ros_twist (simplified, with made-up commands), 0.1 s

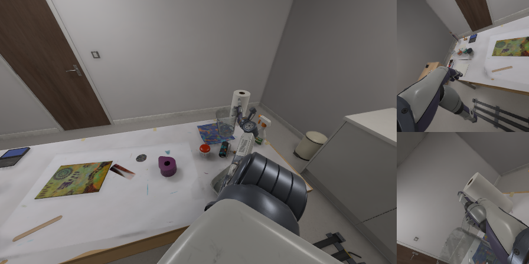R 354 -793 1158, 100 -9 3, -9 -100 -3, 0, tips 64 96 80, 22 42 57, 5 44 53, -12 45 56, -30 53 81. L 558 349 1322, 0 0 -100, -100 0 0, 96, tips 15 12 123, 21 -106 124, 4 -106 125, -13 -107 122, -28 -104 102. Base. Head -56 40. Camera 98 -71 1579, 43 -64 -64, -83 -56 0

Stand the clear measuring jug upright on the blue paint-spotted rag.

right_twist: {linear: {x: 0.139, y: -0.141, z: -0.038}, angular: {x: 0.28, y: -0.07, z: -0.23}}
right_gripper: {position: 0.000}
right_thumb: {thumb_x: 0.000, thumb_y: 0.000, thumb_z: 0.000}
right_index: {index_x: 0.000, index_y: 0.000, index_z: 0.000}
right_middle: {middle_x: 0.000, middle_y: 0.000, middle_z: 0.000}
right_ring: {ring_x: 0.000, ring_y: 0.000, ring_z: 0.000}
right_little: {little_x: 0.000, little_y: 0.000, little_z: 0.000}
left_twist: {linear: {x: 0.000, y: 0.000, z: 0.000}, angular: {x: 0.00, y: 0.00, z: 0.00}}
left_gripper: {position: 0.096}
left_thumb: {thumb_x: 0.000, thumb_y: 0.000, thumb_z: 0.000}
left_index: {index_x: 0.000, index_y: 0.000, index_z: 0.000}
left_middle: {middle_x: 0.000, middle_y: 0.000, middle_z: 0.000}
left_ring: {ring_x: 0.000, ring_y: 0.000, ring_z: 0.000}
left_little: {little_x: 0.000, little_y: 0.000, little_z: 0.000}
cmd_vel: {linear: {x: 0.000, y: 0.000}, angular: {z: 0.00}}
head: {pan: 0.00, tilt: 0.00}
